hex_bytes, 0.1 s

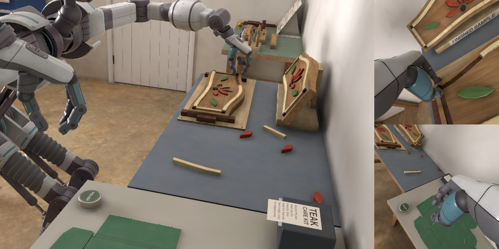R -240 336 667, -1 100 0, 97 0 23, 19, tips 21 39 153, 33 78 155, 9 78 155. L 275 549 1734, 0 100 2, -98 0 19, 7, tips 21 -38 154, 23 -78 155, 9 -52 89. Camera 609, 3 44 90, 100 -6 0

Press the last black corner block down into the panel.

800801800800800800D7A8008008008008008008008008007FF7F4801800800800F11800800800800800800800800800
